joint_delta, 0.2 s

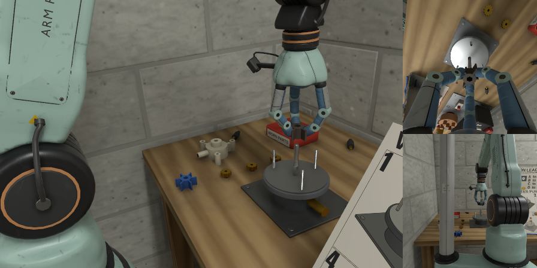R joints -17 6 110 -3 55 8, 391 119 167, 1 0 -100, 98 18 1, 19, tips 0 -17 146, 14 9 145, -16 9 146. Torso joints 264. Base. Camera 119 -375 421, 16 89 -42, 97 -21 -9

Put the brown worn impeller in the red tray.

R500501498500502500485t500513493i484491491m517489490 B500500500
